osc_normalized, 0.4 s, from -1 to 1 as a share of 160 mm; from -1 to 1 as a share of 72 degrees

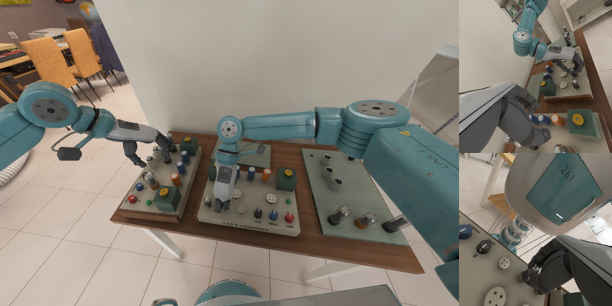R 364 -21 104, 2 3 -100, -93 36 -1, 11, tips 15 32 124, 21 57 125, 4 60 125. L 460 175 215, 1 1 -100, -43 90 0, 45, tips 15 -17 124, 21 -77 125, 4 -77 125. Base. Head -6 47. Camera 145 -9 550, 68 -7 -73, -11 -99 0

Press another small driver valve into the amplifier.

[-0.001, 0.000, -0.028, 0.000, 0.000, 0.000, 1.00, 0.000, 0.000, 0.000, 0.000, 0.000, 0.000, 0.000, 0.000, 0.000, 0.000, 0.000, 0.000, 0.000, 0.000, 0.000, 0.07, 0.000, 0.000, 0.000, 0.000, 0.000, 0.000, 0.000, 0.000, 0.000, 0.000, 0.000, 0.000, 0.000, 0.000]
